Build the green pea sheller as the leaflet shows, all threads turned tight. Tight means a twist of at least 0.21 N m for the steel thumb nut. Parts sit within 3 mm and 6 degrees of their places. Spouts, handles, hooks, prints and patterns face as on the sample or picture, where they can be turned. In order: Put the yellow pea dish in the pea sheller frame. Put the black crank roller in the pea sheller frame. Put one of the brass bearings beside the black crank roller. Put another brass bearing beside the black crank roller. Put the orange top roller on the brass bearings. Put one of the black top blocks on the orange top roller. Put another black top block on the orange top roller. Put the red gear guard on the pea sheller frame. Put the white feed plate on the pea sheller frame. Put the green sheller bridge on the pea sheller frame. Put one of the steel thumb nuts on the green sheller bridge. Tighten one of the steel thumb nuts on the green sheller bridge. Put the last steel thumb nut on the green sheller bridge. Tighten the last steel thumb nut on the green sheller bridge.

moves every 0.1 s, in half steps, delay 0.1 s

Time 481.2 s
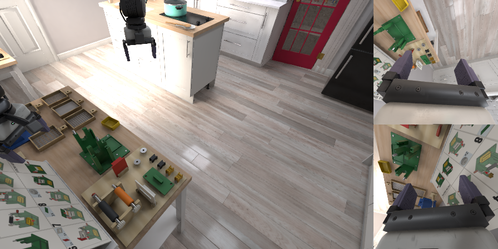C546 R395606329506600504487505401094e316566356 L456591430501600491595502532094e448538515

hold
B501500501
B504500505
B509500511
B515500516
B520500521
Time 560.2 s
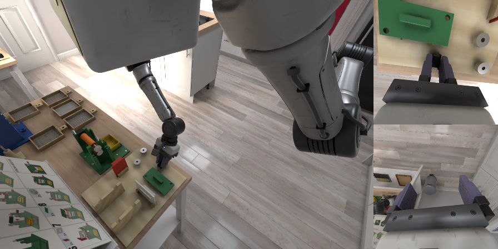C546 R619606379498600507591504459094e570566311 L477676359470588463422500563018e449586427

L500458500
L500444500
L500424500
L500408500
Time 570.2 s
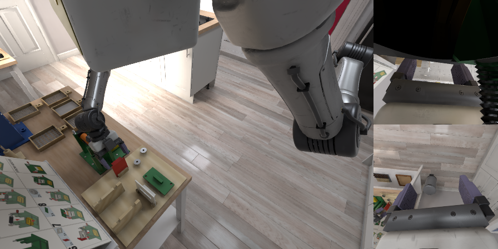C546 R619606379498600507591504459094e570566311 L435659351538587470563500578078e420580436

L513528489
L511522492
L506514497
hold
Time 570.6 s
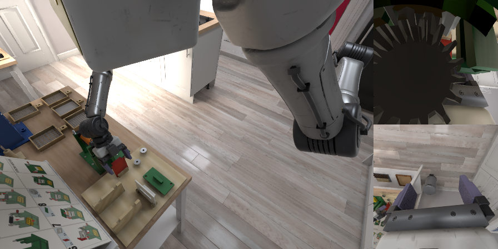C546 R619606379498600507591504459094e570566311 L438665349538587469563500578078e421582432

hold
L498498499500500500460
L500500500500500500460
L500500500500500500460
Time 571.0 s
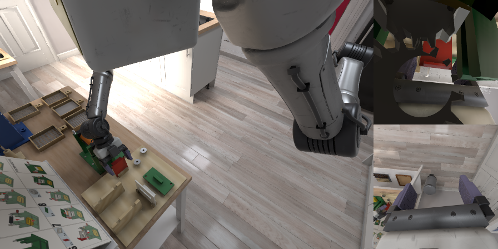C546 R619606379498600507591504459094e570566311 L438665349538587469563500578076e421582432

L500500500500500500460
L500500500500500500460
L500500500500500500460
L500500500500500500490
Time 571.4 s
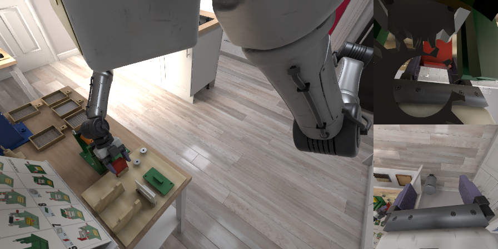C546 R619606379498600507591504459094e570566311 L438665349538587469563500578059e421582432

L500500500500500500490
L500500500500500500490
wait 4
L500488500
L500472500
L500456500
L500446500
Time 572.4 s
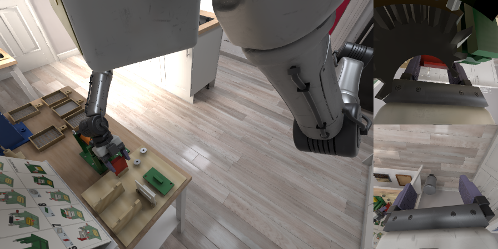C546 R619606379498600507591504459094e570566311 L438660349538587469563500578059e420581435

L500432500
L499418502
L495404502e488482530
L486398504
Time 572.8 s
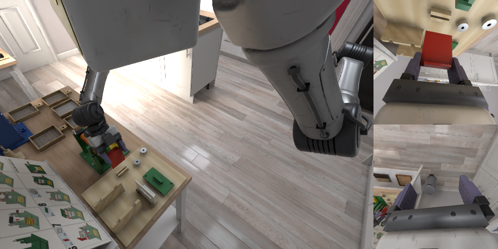C546 R619606379498600507591505459094e570566311 L438643349538587469563500578059e418577441

L458416518502500501500
L430444532e427454533
L418486537502500501500e426452525
L427518533
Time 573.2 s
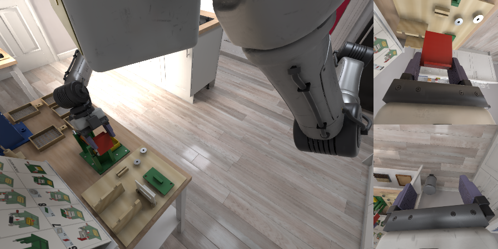C546 R619606379498600507591505459094e570566311 L425631355537588470563500578059e406569447

L457534520
L482532508501502503500
L495518502
hold
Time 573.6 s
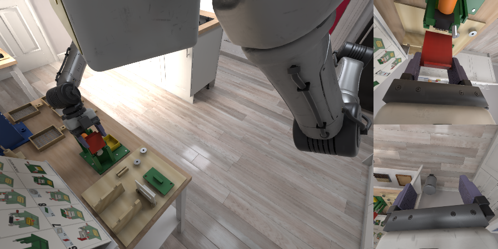C546 R619606379498600507591504459094e570566311 L419637357536588470563500577059e404567448

hold
L500500500
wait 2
L500512500500498500500
L500524500
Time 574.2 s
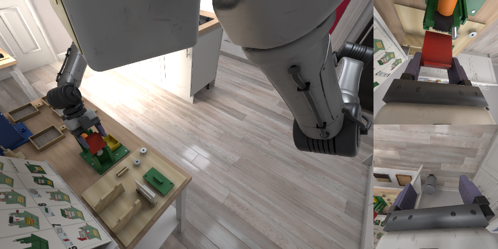C546 R619606379498600507591504459094e570566311 L419638357536588470563500578059e404568447

L500532500500498500500
L500536500
L500540500
L500540500
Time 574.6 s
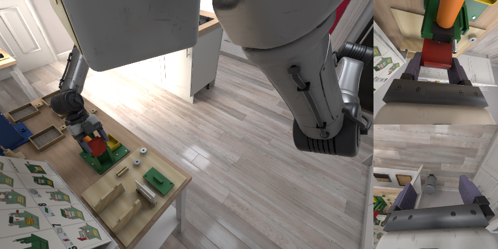C546 R619606379498600507591504459094e570566311 L419645357537588471562500578059e405570445

L500532500
L500526500
L500520500
L500516500
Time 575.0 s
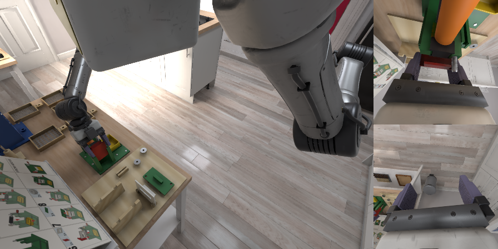C546 R619606379498600507591504459094e570566311 L419651357537588471562500578059e407572443

L500510500
hold
hold
L500502500500500500513
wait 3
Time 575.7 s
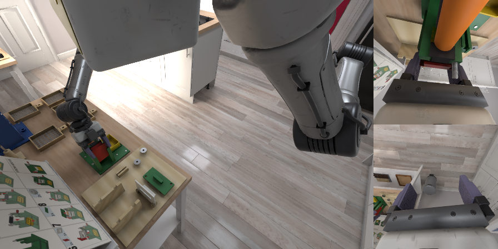C546 R619606379498600507591504459094e570566311 L419652357537588471562500578059e407572442

hold
hold
hold
hold
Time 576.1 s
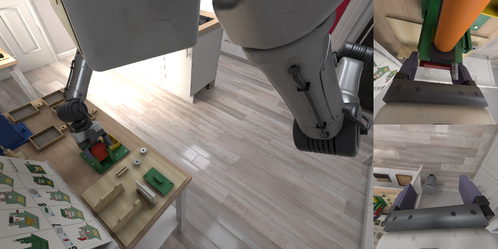C546 R619606379498600507591504459094e570566311 L419653357537588471562500578072e407572442

L500492500
L499480502
L500460500
L503436499
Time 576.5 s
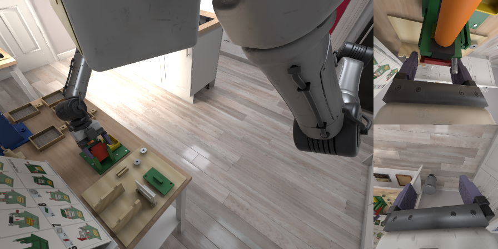C546 R619606379498600507591504459094e570566311 L419648357537588471562500578072e406571444

L522438485500500500460e503496511
L555464459500500500460
L583492436500500500460
L592510432
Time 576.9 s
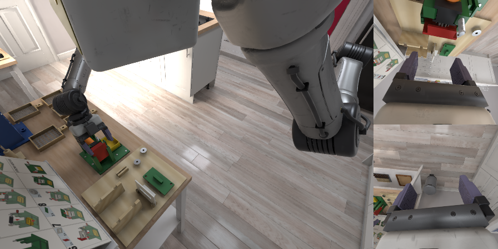C546 R619606379498600507591504459094e570566311 L429640350536588471562500578065e410574441

L591520436500500500460
L591522436501502498466
L590522433
L589524435
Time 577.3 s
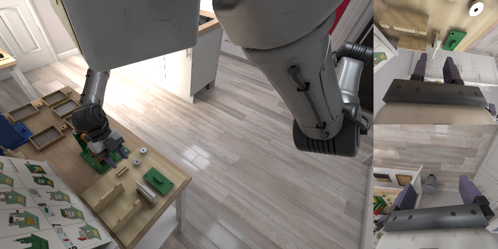C546 R619606379498600507591504459094e570566311 L449644336537588471563499578029e422583428

L580534442
L567548453
L545550468
L522540485
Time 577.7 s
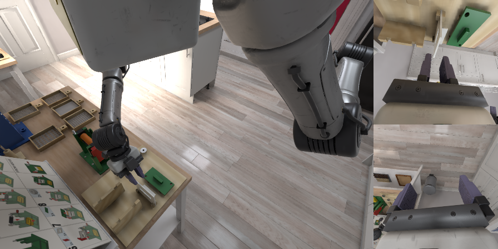C546 R619606379498600507591504459094e570566311 L463653326537588471563499578022e433588416

L505524496
L497510501
hold
L500500500
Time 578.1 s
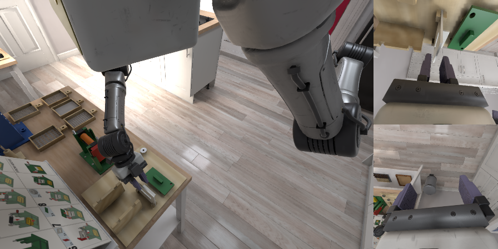C546 R619606379498600507591504459094e570566311 L464657325537588471563499578022e434588414

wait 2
L504508497496500503500
L509516496493500505500
L513526493
L512530491
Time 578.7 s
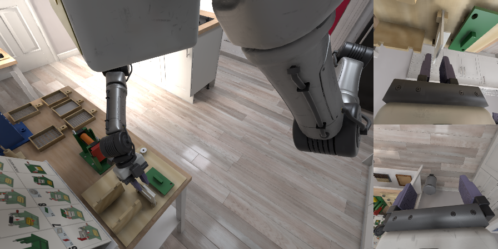C546 R619606379498600507591504459094e570566311 L465659324535588468563503578022e435588413

L510528490
L509522491
L506512497
L501504498
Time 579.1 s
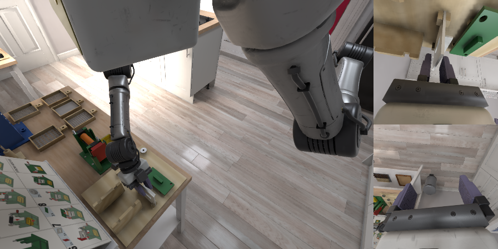C546 R619606379498600507591504459094e570566311 L467665323535588468563503578022e437589410

hold
L500500500500500500478
hold
hold
hold
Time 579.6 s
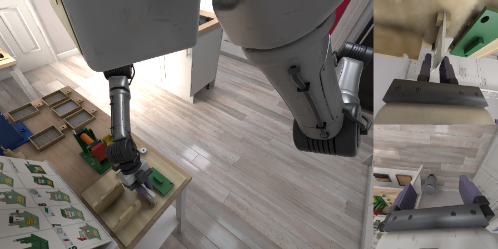C546 R619606379498600507591504459094e570566311 L467665322535588468563503578015e437589410

hold
hold
hold
hold
L500488500
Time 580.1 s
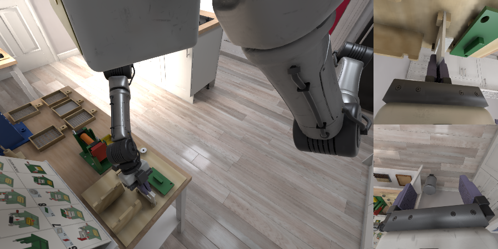C546 R619606379498600507591504459094e570566311 L467665322535588468563503578003e437589410

L500474500
L500458500
L500446500
L500432500
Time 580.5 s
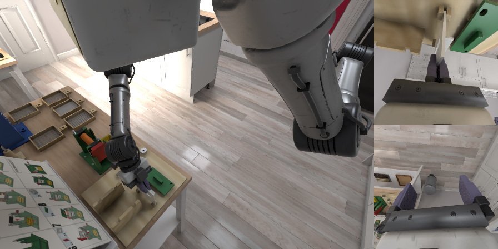C546 R619606379498600507591504459094e570566311 L467658322535588468563503578003e437589413

L500420500
L500406500
L496398503
L487396511
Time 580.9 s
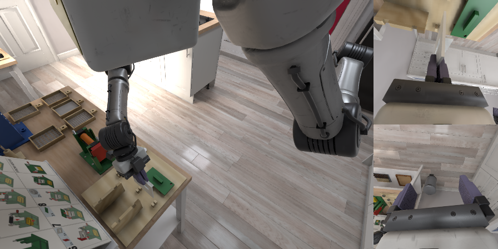C546 R619606379498600507591504459094e570566311 L467640323535588468563503578003e436588418

L472406526
L448438549
L429472566
L417492575501500498500
